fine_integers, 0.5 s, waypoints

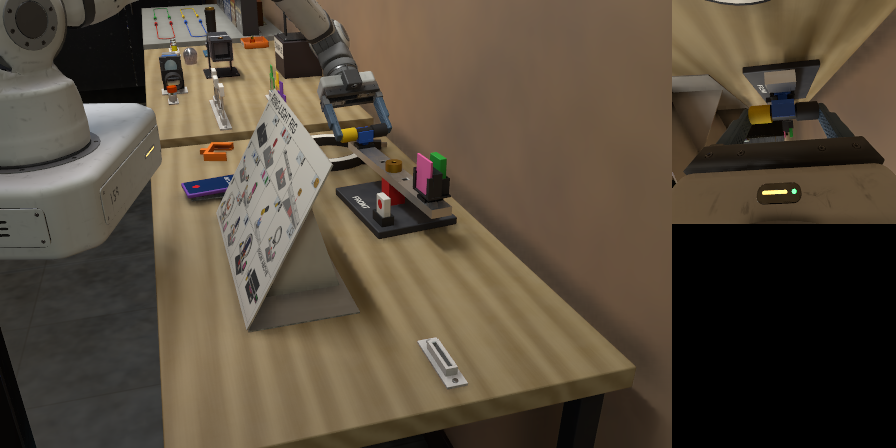R 482 453 825, 30 -72 -62, 93 37 1, 92. Base. Camera 461 -764 1220, -3 90 -44, 100 2 -2
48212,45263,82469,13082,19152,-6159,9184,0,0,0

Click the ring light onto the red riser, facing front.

48216,45278,82634,13065,19065,-6126,10584,1,0,4
